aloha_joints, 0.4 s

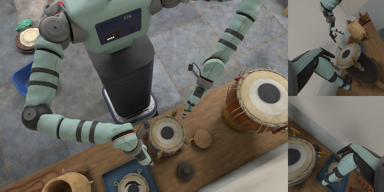R joints 74 49 -64 93 88 -80 87, 555 -109 1050, -16 22 -96, 99 2 -16, 60, tips 13 -10 103, 13 87 104, 6 36 62. L joints 100 72 -115 119 27 -7 75, 461 129 1050, 16 -25 -96, -58 76 -29, 60, tips 12 11 103, 13 -89 104, 5 -36 62. Torso joints 328. Base. Camera 613 -148 1851, -33 15 -93, 44 90 0
[1.746, 1.261, -2.003, 2.080, 0.471, -0.127, 1.312, 0.75, 0.012, 0.011, 0.103, 0.013, -0.089, 0.104, 0.005, -0.036, 0.062, 1.293, 0.863, -1.120, 1.621, 1.544, -1.391, 1.525, 0.74, 0.013, -0.010, 0.103, 0.013, 0.087, 0.104, 0.006, 0.036, 0.062, 0.328, 0.000, 0.000, 0.000]

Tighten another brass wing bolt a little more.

[1.190, 1.459, -1.427, 2.185, 0.344, -0.448, 1.525, 0.75, 0.012, 0.011, 0.104, 0.012, -0.089, 0.104, 0.005, -0.036, 0.062, 0.975, 1.179, -0.933, 2.019, 1.195, -1.004, 1.202, 0.75, 0.013, -0.011, 0.103, 0.013, 0.089, 0.104, 0.006, 0.036, 0.062, 0.328, 0.000, 0.000, 0.000]
